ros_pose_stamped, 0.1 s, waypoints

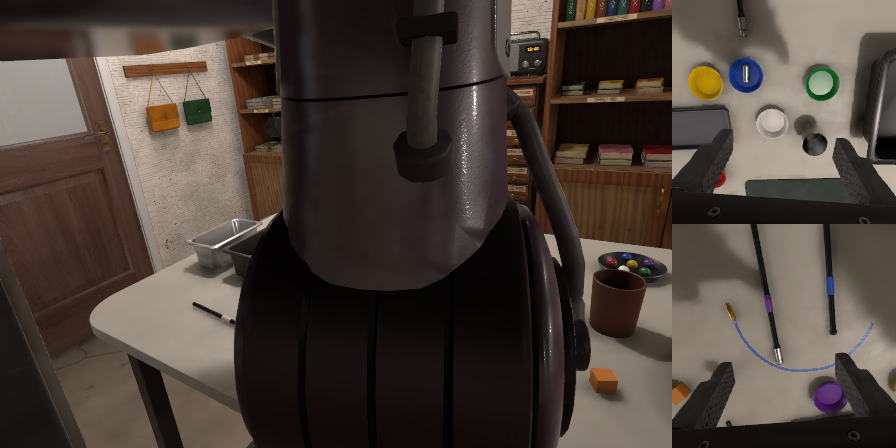R 341 -96 143, 0 0 -100, -5 100 0, 83. L 445 229 197, 0 0 -100, -2 100 0, 83. Base. Camera -80 -321 422, 67 65 -36, 66 -74 -9
right_pose: {position: {x: 0.3409, y: -0.0957, z: 0.1432}, orientation: {x: 0.025, y: -1.000, z: 0.002, w: 0.002}}
right_gripper: {position: 0.0831}
left_pose: {position: {x: 0.4452, y: 0.2293, z: 0.1967}, orientation: {x: -0.011, y: 1.000, z: 0.000, w: 0.001}}
left_gripper: {position: 0.0827}
base: {forward: 0.0000, left: 0.0000, turn_left: 0.000}

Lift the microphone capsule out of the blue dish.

right_pose: {position: {x: 0.2838, y: -0.0527, z: 0.1262}, orientation: {x: 0.046, y: -0.999, z: -0.001, w: 0.002}}
right_gripper: {position: 0.0721}
left_pose: {position: {x: 0.4037, y: 0.1785, z: 0.1491}, orientation: {x: 0.000, y: 1.000, z: 0.000, w: -0.001}}
left_gripper: {position: 0.0717}
base: {forward: 0.0005, left: 0.0004, turn_left: -0.001}
